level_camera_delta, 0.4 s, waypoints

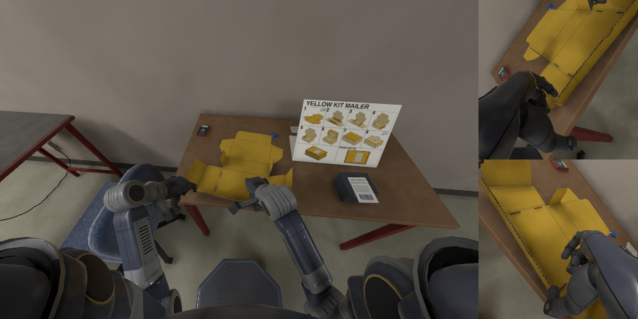R 47 567 263, 0 100 0, -27 0 96, 29, tips 16 16 107, 16 77 107, 6 44 75, -10 40 66, -22 39 59. L -198 563 257, 0 100 0, -54 0 -84, 48, tips 15 -4 124, 15 -90 125, 6 -44 74, -10 -40 66, -22 -39 60. Base. Head 0 52. Camera 665, 0 78 62, 100 0 0

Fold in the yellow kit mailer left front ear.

R497539492500500499488t501507499i501494499m500500498r500500499l500500500 L500500500500499500499t500500500i500500500m500500500r500500500l500500500 B500500500
